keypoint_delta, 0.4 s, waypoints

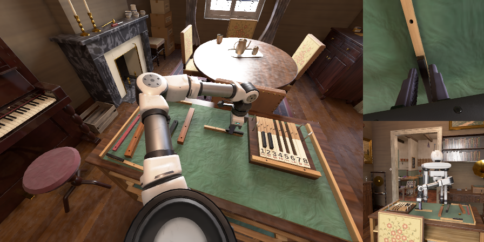R 253 526 425, 0 100 0, 28 0 96, 19. Base. Head -1 47. Camera 573, 0 74 68, 100 0 0

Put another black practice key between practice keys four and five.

R500502500505499518494499482 E501499
